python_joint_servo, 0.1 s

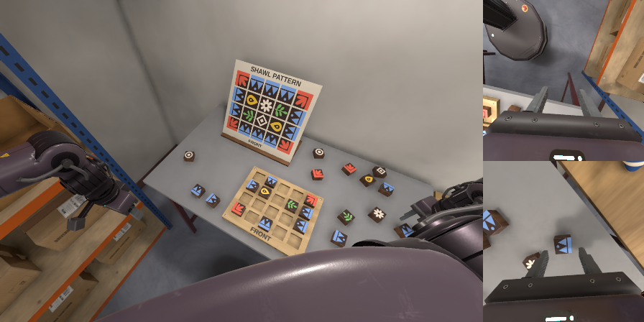R joints -11 112 -69 96 -9 16 2, 155 -623 863, 0 0 -100, -100 -7 0, 60. L joints 88 55 -105 107 -75 -6 106, 434 242 944, 0 0 -100, 59 80 0, 60. Torso joints 816. Base. Camera 124 -23 1517, 56 -17 -81, -28 -96 0
right.servo_j([-0.191, 1.961, -1.200, 1.676, -0.155, 0.279, 0.028])
right.gripper.move(0.060)
left.servo_j([1.533, 0.951, -1.825, 1.873, -1.303, -0.106, 1.846])
left.gripper.move(0.060)
torso.move(0.816)
base.move(0.000, 0.000, 0.000)

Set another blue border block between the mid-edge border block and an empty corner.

right.servo_j([-0.194, 1.949, -1.194, 1.665, -0.159, 0.277, 0.025])
left.servo_j([1.533, 0.951, -1.825, 1.873, -1.304, -0.106, 1.847])
